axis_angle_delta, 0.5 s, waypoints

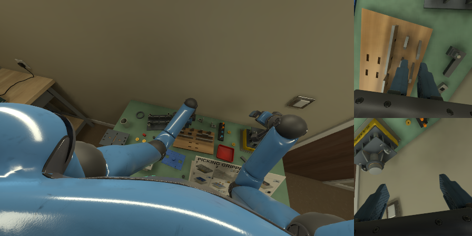R 500 -289 384, 61 -11 -79, 39 91 18, 94. L 535 67 113, -5 2 -100, 99 14 -4, 21. Base. Camera 97 19 902, 51 14 -85, 27 -96 0

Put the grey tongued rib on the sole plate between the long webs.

right position: 0.0 0.0 0.0; rotation: 0.85 -0.19 0.49 0.1
left position: -1.7 -14.4 -0.7; rotation: -0.19 -0.50 -0.85 5.3
base: 0.0 0.0 0.0
